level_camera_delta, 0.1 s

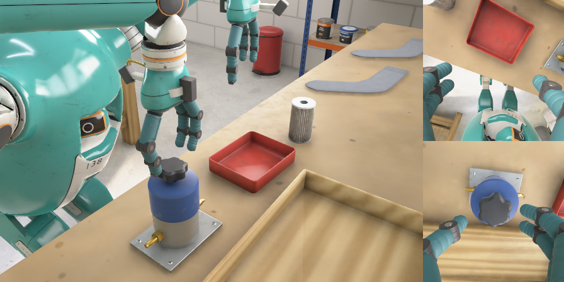R -67 343 508, -1 100 0, 49 0 87, 65, tips 0 -42 146, 12 40 147, -12 40 147. L 55 293 746, 0 100 0, -33 0 -94, 100, tips 0 58 146, 12 -58 146, -12 -58 146. Base. Camera 1365, -1 54 84, 100 1 0

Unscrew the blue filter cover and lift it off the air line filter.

R498517501500513500491t500509498i500493499m500493499 L500500500500500500501t500500500i500500500m500500500 B500500500
